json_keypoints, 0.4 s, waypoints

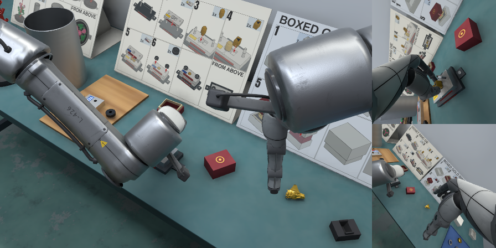R 384 -411 282, 0 0 -100, 100 0 0, 104, tips 9 -10 133, 25 112 135, 7 113 135, -11 113 131. L 559 -157 53, 22 48 -85, -96 27 -9, 6, tips 16 -35 134, 19 -65 135, 7 -48 68, -11 -46 60. Base. Camera -11 -396 688, 70 21 -69, 28 -96 -1
{"right": {"points": [384.0, -411.4, 401.8, 321.8, -411.1, 282.0, 445.5, -411.0, 281.7], "thumb": [8.8, -10.0, 133.1], "index": [24.9, 112.2, 134.9], "middle": [6.5, 112.7, 135.3], "ring": [-11.4, 113.1, 131.4]}, "left": {"points": [533.2, -214.7, 154.7, 546.9, -153.1, 51.8, 571.3, -160.0, 54.1], "thumb": [16.0, -34.8, 133.9], "index": [18.8, -64.9, 135.3], "middle": [7.1, -48.3, 67.5], "ring": [-11.1, -46.3, 60.0]}, "base": [0.0, 0.0, 0.000]}

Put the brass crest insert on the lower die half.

{"right": {"points": [383.8, -411.4, 401.8, 321.7, -411.1, 282.0, 445.4, -411.1, 281.7]}, "left": {"points": [532.3, -214.5, 145.9, 548.7, -153.7, 43.2, 567.8, -159.2, 45.0], "thumb": [24.0, -55.9, 126.0], "index": [20.7, -45.0, 127.1], "middle": [7.1, -48.3, 67.9], "ring": [-11.1, -46.3, 59.9]}}
